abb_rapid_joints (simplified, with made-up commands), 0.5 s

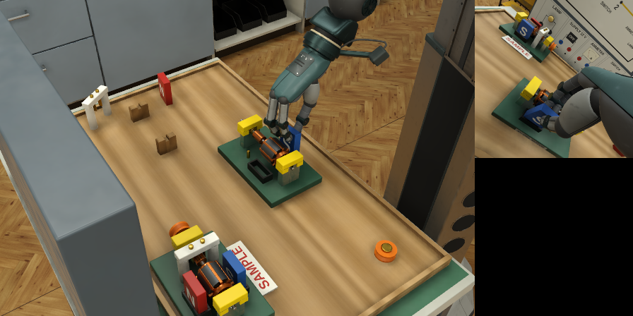R joints -23 71 132 -65 6, 383 156 89, 5 9 -100, 95 31 7, 9, tips 15 33 123, 23 57 125, 7 58 124. Torso joints 930. Base. Camera 630 792 665, -17 -71 -69, -97 24 -1
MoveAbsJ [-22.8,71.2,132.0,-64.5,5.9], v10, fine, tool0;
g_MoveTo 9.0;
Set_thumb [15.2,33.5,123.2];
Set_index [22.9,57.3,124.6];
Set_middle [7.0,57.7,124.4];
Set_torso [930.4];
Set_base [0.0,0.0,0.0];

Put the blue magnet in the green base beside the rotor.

MoveAbsJ [-23.0,68.8,130.7,-56.8,5.9], v80, fine, tool0;
g_MoveTo 0.0;
Set_thumb [15.7,41.5,121.2];
Set_index [22.4,53.3,123.1];
Set_middle [6.5,53.7,122.9];
Set_base [0.1,0.0,0.0];
